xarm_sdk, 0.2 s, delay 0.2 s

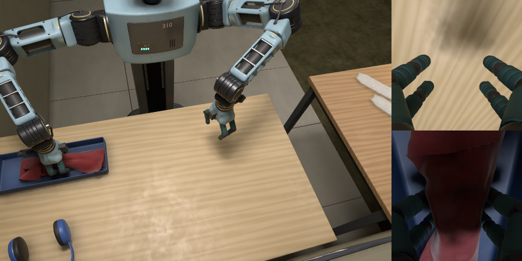R 413 -421 24, 0 1 -100, -100 3 0, 44, tips 18 -27 130, 19 33 131, -19 31 132, -19 -30 131. L 450 148 131, 0 0 -100, 94 33 0, 61, tips 18 38 131, 19 -38 131, -19 -38 131, -19 38 131. Base. Camera 904 -123 964, -47 19 -86, 26 96 7
right.set_servo_cartesian([412.5, -421.4, 23.6, -179.8, 0.4, -91.7])
right.set_gripper_position(338)
right.move_thumb(18.2, -27.4, 130.1)
right.move_index(18.6, 33.3, 131.4)
right.move_middle(-18.6, 31.4, 131.7)
right.move_ring(-18.6, -29.6, 131.1)
left.set_servo_cartesian([450.0, 148.2, 131.2, -180.0, -0.3, 109.4])
left.set_gripper_position(460)
left.move_thumb(18.1, 38.4, 131.0)
left.move_index(18.6, -38.3, 131.1)
left.move_middle(-18.6, -38.0, 130.9)
left.move_ring(-18.6, 38.1, 130.8)
base.move(0.0, 0.0, 0.0)

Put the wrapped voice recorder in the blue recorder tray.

right.set_servo_cartesian([412.9, -421.4, 23.3, -179.8, 0.3, -91.6])
right.set_gripper_position(505)
right.move_thumb(19.1, -42.4, 131.1)
right.move_index(18.6, 42.2, 131.3)
right.move_middle(-18.6, 42.7, 131.3)
right.move_ring(-18.6, -42.4, 131.0)
left.set_servo_cartesian([450.1, 148.2, 131.2, -179.9, -0.2, 109.4])
left.set_gripper_position(463)
left.move_thumb(18.7, 39.1, 131.1)
left.move_index(18.6, -39.0, 131.2)
left.move_middle(-18.6, -38.3, 130.9)
left.move_ring(-18.6, 39.1, 130.8)
